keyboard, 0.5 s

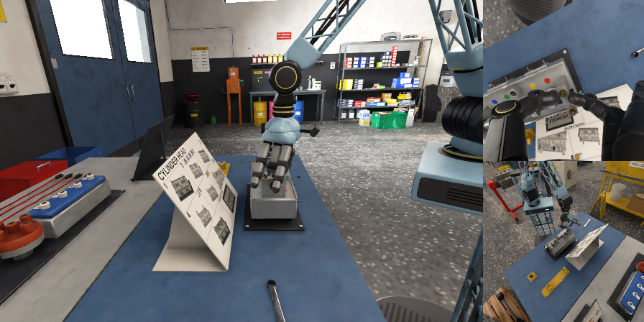R 112 290 696, 0 100 0, -48 0 -88, 14, tips 0 -20 158, 30 125 157, 0 18 160, -30 125 157. Base. Camera 465, -1 33 94, 100 3 0

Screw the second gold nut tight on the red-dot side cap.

> d1 s1 q49
